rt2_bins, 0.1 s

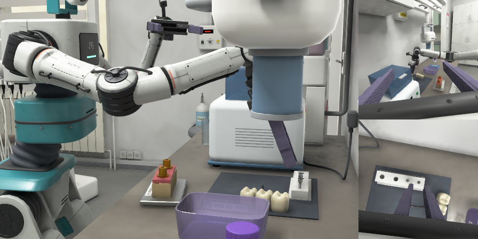R 678 -318 930, 35 -7 -93, -17 -99 0, 27. L 395 175 1229, 35 -93 -7, -93 -35 7, 128. Base. Camera 512 -1358 1203, -8 98 -17, 100 8 -1

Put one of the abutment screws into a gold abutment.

0 130 128 125 128 128 128 202 128 128 128 128 128 128 0 128 128 128
